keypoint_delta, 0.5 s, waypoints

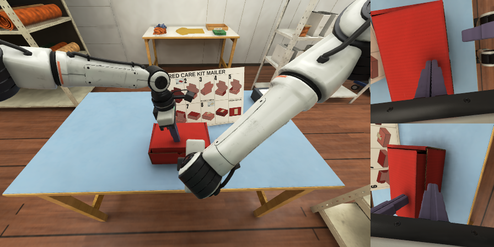R 22 446 255, -2 81 58, -4 58 -81, 0. L -35 436 341, 17 98 -3, 2 -4 -100, 1. Base. Head 0 46. Camera 568, 0 72 70, 100 0 0

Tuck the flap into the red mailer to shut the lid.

R508502482500486515499494510 L500514490500500496500501505 B500500500
